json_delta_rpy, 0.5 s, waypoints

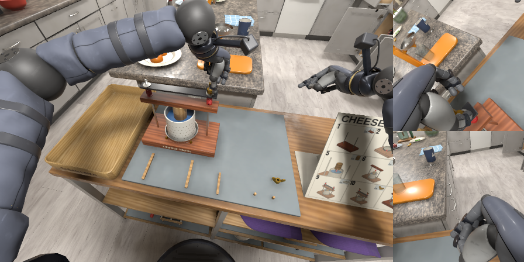R 598 -322 269, 36 59 -72, 85 -52 0, 0, tips 21 44 80, 17 47 124, 6 43 75, -10 40 66, -22 39 60. L 560 -44 292, 0 0 -100, -89 45 0, 37, tips 19 -24 124, 24 -75 125, 6 -76 125, -10 -40 66, -21 -39 59. Base. Head 2 51. Camera 126 2 599, 63 2 -77, 4 -100 0

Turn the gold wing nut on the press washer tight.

{"right": {"position": {"x": 0.1, "y": 0.7, "z": 0.2}, "rotation": {"roll": -0.1, "pitch": 0.0, "yaw": 0.0}, "thumb": {"thumb_x": 0.0, "thumb_y": 0.1, "thumb_z": -0.3}, "index": {"index_x": -0.4, "index_y": 1.4, "index_z": 0.5}, "middle": {"middle_x": 0.0, "middle_y": 0.0, "middle_z": -0.1}, "ring": {"ring_x": 0.0, "ring_y": 0.0, "ring_z": -0.1}, "little": {"little_x": 0.0, "little_y": 0.0, "little_z": -0.1}}, "left": {"position": {"x": 22.1, "y": 30.1, "z": -0.5}, "rotation": {"roll": -0.1, "pitch": 0.0, "yaw": 3.0}, "grip": 0.47, "thumb": {"thumb_x": -3.8, "thumb_y": 9.2, "thumb_z": 0.9}, "index": {"index_x": 0.0, "index_y": -0.1, "index_z": 0.0}, "middle": {"middle_x": 0.3, "middle_y": -0.7, "middle_z": 0.2}, "ring": {"ring_x": 0.0, "ring_y": -0.2, "ring_z": -0.7}, "little": {"little_x": 0.6, "little_y": 0.1, "little_z": 0.1}}, "head": {"pan": 0.1, "tilt": 0.0}}
